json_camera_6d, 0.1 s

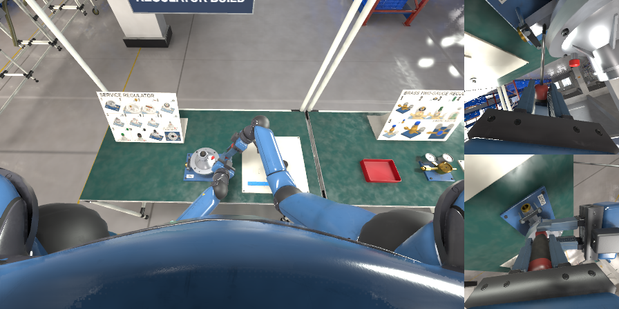R -14 -11 868, -57 50 65, -21 67 -71, 31. L -28 13 883, 12 -57 82, -78 -56 -28, 28. Base. Camera 942, 0 -45 -89
{"right": {"position": [-0.014, -0.011, 0.868], "rotation": [0.791, 0.544, 0.281, -0.213, 0.674, -0.707], "gripper": 0.031}, "left": {"position": [-0.028, 0.013, 0.883], "rotation": [-0.614, 0.605, 0.507, -0.781, -0.560, -0.278], "gripper": 0.028}, "base": [0.000, 0.000, 0.000]}

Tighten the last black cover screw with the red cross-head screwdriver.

{"right": {"position": [-0.015, -0.010, 0.868], "rotation": [0.779, 0.556, 0.290, -0.215, 0.671, -0.710], "gripper": 0.046}, "left": {"position": [-0.034, 0.010, 0.881], "rotation": [-0.626, 0.600, 0.498, -0.774, -0.554, -0.307], "gripper": 0.000}, "base": [0.000, 0.000, 0.000]}
